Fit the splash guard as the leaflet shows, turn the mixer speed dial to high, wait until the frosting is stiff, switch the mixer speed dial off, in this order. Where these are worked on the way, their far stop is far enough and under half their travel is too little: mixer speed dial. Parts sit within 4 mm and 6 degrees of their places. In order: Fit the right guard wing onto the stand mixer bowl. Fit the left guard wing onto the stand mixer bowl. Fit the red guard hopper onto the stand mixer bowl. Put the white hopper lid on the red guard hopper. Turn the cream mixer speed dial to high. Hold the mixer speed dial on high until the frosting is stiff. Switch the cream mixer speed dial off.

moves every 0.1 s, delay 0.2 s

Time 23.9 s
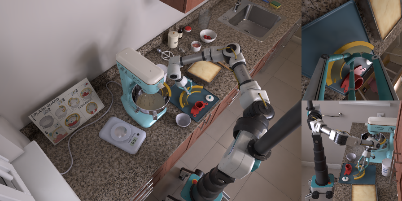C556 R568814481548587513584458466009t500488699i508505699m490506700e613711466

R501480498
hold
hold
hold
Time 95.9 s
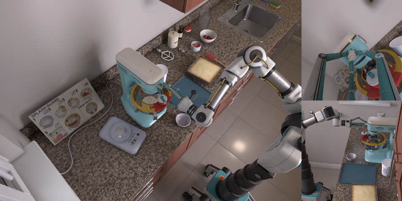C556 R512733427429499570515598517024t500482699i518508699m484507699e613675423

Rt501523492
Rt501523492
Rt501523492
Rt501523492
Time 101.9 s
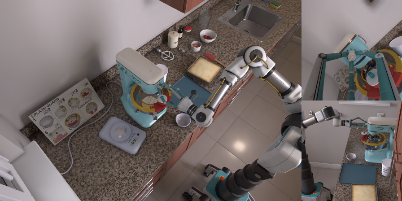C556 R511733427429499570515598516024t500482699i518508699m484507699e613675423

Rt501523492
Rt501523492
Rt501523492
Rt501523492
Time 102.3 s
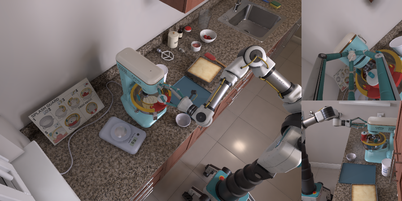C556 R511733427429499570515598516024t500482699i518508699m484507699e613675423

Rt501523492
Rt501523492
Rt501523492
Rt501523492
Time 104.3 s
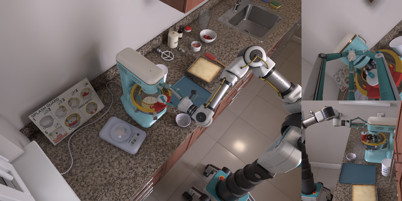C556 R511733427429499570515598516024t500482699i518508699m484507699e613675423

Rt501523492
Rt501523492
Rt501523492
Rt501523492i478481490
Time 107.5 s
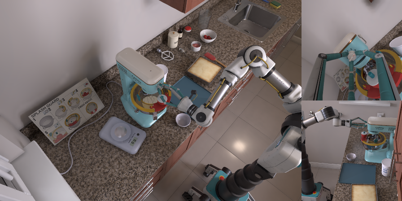C556 R511733427429499570515598516024t500482699i518508699m484507699e613675423

Rt501523492
Rt501523492
Rt501523492
Rt501523492
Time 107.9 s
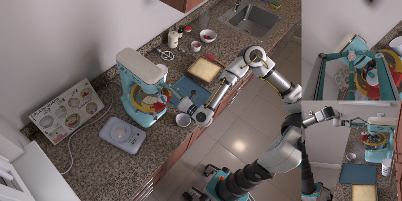C556 R511733427429499570515598516024t500482699i518508699m484507699e613675423

Rt501523492
Rt501523492
Rt501523492
Rt501523492
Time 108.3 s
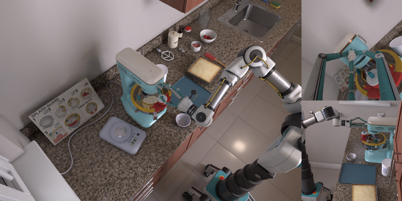C556 R511733427429499570515598516024t500482699i518508699m484507699e613675423

Rt501523492
Rt501523492
Rt501523492
Rt501523492
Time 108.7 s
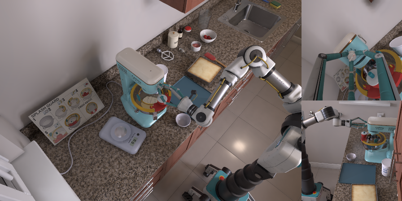C556 R511733427429499570515598516024t500482699i518508699m484507699e613675423

Rt501523492
Rt501523492
Rt501523492
Rt501523492
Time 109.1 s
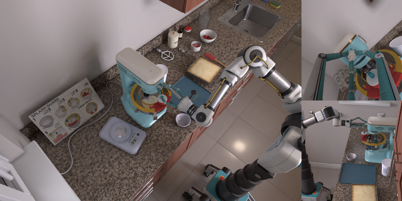C556 R511733427429499570515598516024t500482699i518508699m484507699e613675423

Rt501523492
Rt501523492
Rt501523492
Rt501523492
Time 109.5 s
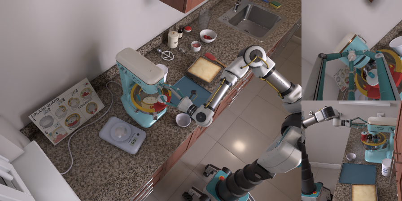C556 R511733427429499570515598516024t500482699i518508699m484507699e613675423

Rt501523492
Rt501523492
Rt501523492
Rt501523492
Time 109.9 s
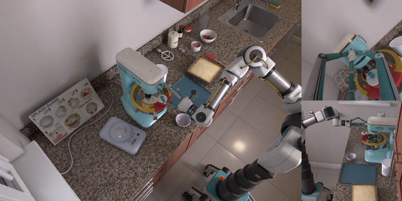C556 R511733427429499570515598516024t500482699i518508699m484507699e613675423

Rt501523492
Rt501523492
Rt501523492
Rt501523492
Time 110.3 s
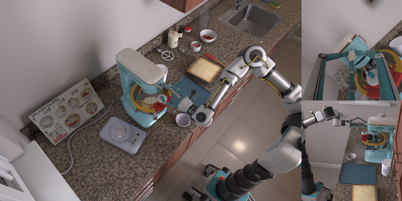C556 R511733427429499570515598516024t500482699i518508699m484507699e613675423

Rt501523492
Rt501523492
Rt501523492
Rt501523492
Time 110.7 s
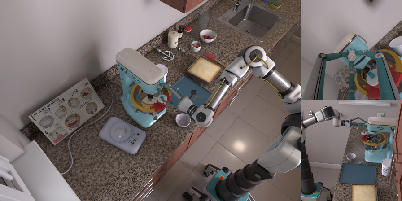C556 R511733427429499570515598516024t500482699i518508699m484507699e613675423

Rt501523492
Rt501523492
Rt501523492
Rt501523492
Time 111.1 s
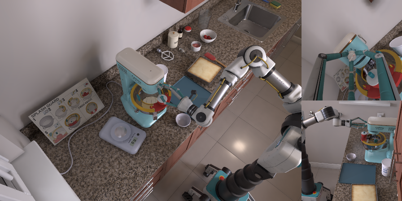C556 R511733427429499570515598516024t500482699i518508699m484507699e613675423

Rt501523492
Rt501523492
Rt501523492
Rt501523492
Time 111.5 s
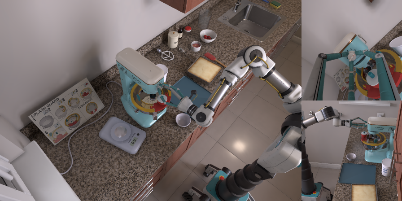C556 R511733427429499570515598516024t500482699i518508699m484507699e613675423

Rt501523492
Rt501523492
Rt501523492
Rt501523492
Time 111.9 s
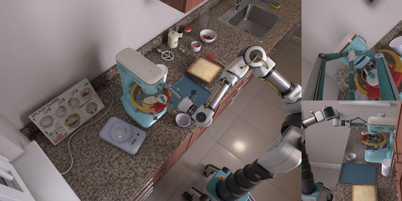C556 R511733427429499570515598516024t500482699i518508699m484507699e613675423

Rt501523492
Rt501523492
Rt501523492
Rt501523492
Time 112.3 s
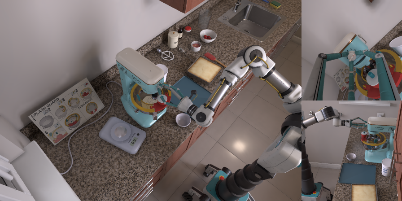C556 R511733427429499570515598516024t500482699i518508699m484507699e613675423

Rt501523492
Rt501523492
Rt501523492
Rt501523492
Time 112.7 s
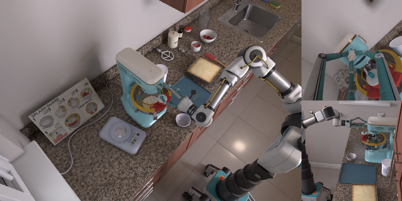C556 R511733427429499570515598516024t500482699i518508699m484507699e613675423

Rt501523492
Rt501523492
Rt501523492
Rt501523492
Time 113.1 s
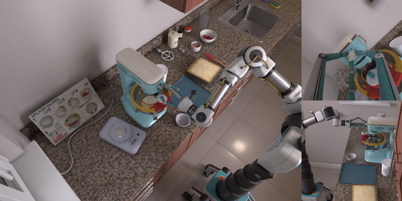C556 R511733427429499570515598516024t500482699i518508699m484507699e613675423

Rt501523492
Rt501523492
Rt501523492
Rt501523492
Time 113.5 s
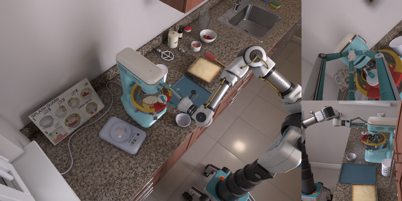C556 R511733427429499570515598516024t500482699i518508699m484507699e613675423

Rt501523492
Rt501523492
Rt501523492
Rt501523492
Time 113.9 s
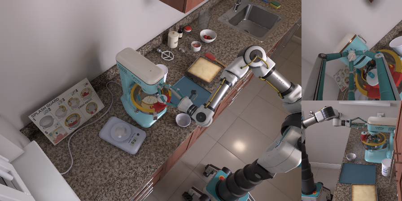C556 R511733427429499570515598516024t500482699i518508699m484507699e613675423

Rt501523492
Rt501523492
Rt501523492
Rt501523492
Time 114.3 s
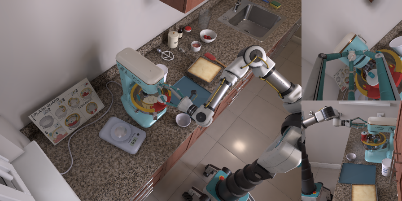C556 R511733427429499570515598516024t500482699i518508699m484507699e613675423

Rt501523492
Rt501523492
Rt501523492
Rt501523492
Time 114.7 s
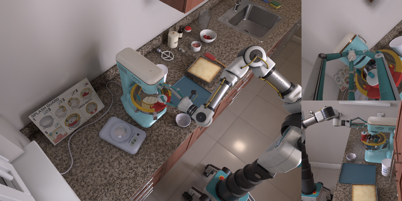C556 R511733427429499570515598516024t500482699i518508699m484507699e613675423

Rt501523492
Rt501523492
Rt501523492
Rt501523492
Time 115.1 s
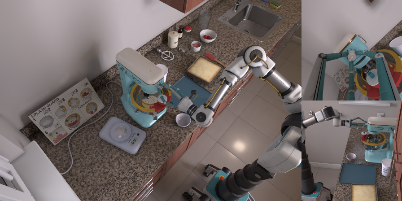C556 R511733427429499570515598516024t500482699i518508699m484507699e613675423

Rt501523492
Rt501523492
Rt501523492
Rt501523492
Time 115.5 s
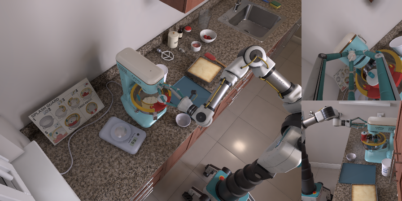C556 R511733427429499570515598516024t500482699i518508699m484507699e613675423

Rt501523492
Rt501523492
Rt501523492
Rt501523492
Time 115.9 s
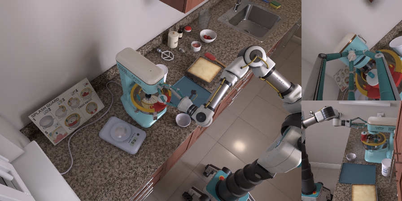C556 R511733427429499570515598516024t500482699i518508699m484507699e613675423

Rt501523492
Rt501523492
Rt501523492
Rt501523492
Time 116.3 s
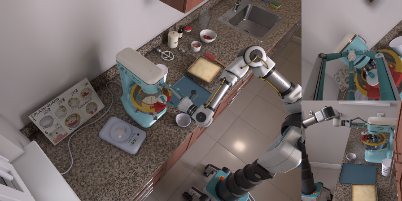C556 R511733427429499570515598516024t500482699i518508699m484507699e613675423

Rt501523492
Rt501523492
Rt501523492
Rt501523492
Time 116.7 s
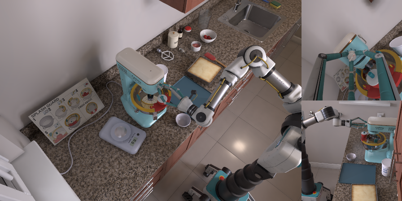C556 R511733427429499570515598516024t500482699i518508699m484507699e613675423

Rt501523492
Rt501523492
Rt501523492
Rt501523492
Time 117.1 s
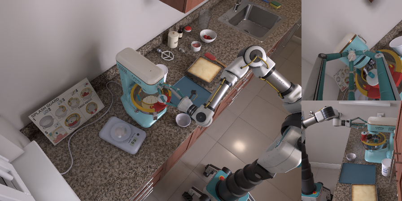C556 R511733427429499570515598516024t500482699i518508699m484507699e613675423

Rt501523492
Rt501523492
Rt501523492
Rt501523492
